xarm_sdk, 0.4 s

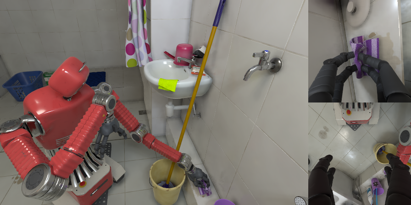R 471 19 690, 0 0 -100, 0 100 0, 126, tips 18 -74 147, 18 74 147, -18 74 147, -18 -74 147. L 856 390 254, 58 24 -78, -65 -43 -62, 3, tips 16 2 144, 18 -17 146, -18 -8 147, -18 10 145. Camera 980 -339 1284, -50 69 -52, 81 59 0
right.set_servo_cartesian([470.6, 19.1, 690.1, 179.9, -0.1, -180.0])
right.set_gripper_position(850)
right.move_thumb(18.4, -73.8, 146.7)
right.move_index(18.4, 73.6, 146.7)
right.move_middle(-18.4, 73.6, 146.7)
right.move_ring(-18.4, -73.6, 146.7)
left.set_servo_cartesian([855.6, 389.8, 254.3, -141.5, -5.3, -60.7])
left.set_gripper_position(20)
left.move_thumb(16.2, 1.9, 144.4)
left.move_index(18.4, -17.1, 145.9)
left.move_middle(-18.4, -8.3, 146.9)
left.move_ring(-18.4, 10.2, 145.1)

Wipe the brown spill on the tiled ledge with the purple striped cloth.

right.set_servo_cartesian([470.8, 19.2, 689.9, 179.9, -0.1, -180.0])
left.set_servo_cartesian([870.7, 401.8, 252.6, -134.8, -6.1, -61.3])
left.set_gripper_position(0)
left.move_thumb(18.5, -23.9, 126.7)
left.move_index(18.4, 24.2, 119.9)
left.move_middle(-18.4, 34.0, 114.6)
left.move_ring(-18.4, -28.5, 118.3)
